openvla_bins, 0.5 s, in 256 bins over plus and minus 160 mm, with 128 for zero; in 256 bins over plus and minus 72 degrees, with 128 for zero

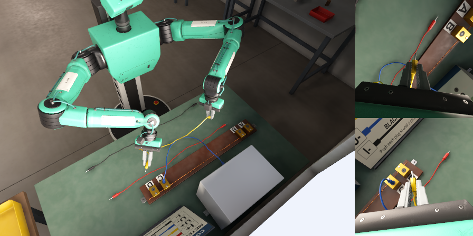R -138 205 1000, -10 96 27, -99 -13 7, 12. L 170 -12 1135, 5 68 73, 83 37 -41, 12. Base. Camera 1088, 1 -56 -83

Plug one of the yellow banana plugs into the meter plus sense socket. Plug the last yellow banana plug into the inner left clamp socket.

219 101 148 128 115 110 0 177 128 121 108 113 129 0 128 128 128
